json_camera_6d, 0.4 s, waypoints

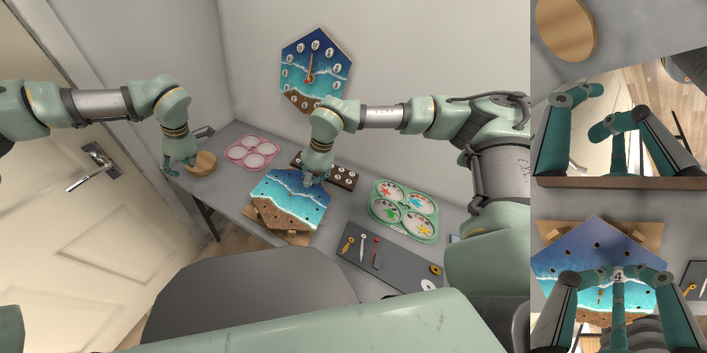R 152 14 600, 0 65 76, 47 68 -57, 17, tips 0 -17 146, 14 8 146, -14 8 147. L -248 -25 560, -18 58 79, 91 40 -9, 46, tips 0 -28 102, 28 -16 147, -28 -16 147. Base. Camera 560, 0 -65 -76
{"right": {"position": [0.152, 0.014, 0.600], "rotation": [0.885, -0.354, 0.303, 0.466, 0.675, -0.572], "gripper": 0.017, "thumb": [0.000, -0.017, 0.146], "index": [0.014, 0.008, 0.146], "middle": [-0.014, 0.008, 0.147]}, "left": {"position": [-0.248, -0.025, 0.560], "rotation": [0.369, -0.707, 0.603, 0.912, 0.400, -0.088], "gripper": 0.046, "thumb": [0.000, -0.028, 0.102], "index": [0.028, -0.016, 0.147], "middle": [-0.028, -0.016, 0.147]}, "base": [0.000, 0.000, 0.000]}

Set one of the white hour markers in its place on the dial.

{"right": {"position": [0.129, 0.104, 0.523], "rotation": [0.876, -0.363, 0.317, 0.482, 0.664, -0.572], "gripper": 0.003, "thumb": [0.000, -0.007, 0.141], "index": [0.000, 0.000, 0.138], "middle": [0.000, 0.000, 0.139]}, "left": {"position": [-0.248, -0.025, 0.560], "rotation": [0.369, -0.708, 0.602, 0.912, 0.401, -0.089], "gripper": 0.046, "thumb": [0.000, -0.028, 0.102], "index": [0.027, -0.016, 0.147], "middle": [-0.028, -0.017, 0.147]}, "base": [0.000, 0.000, -0.001]}
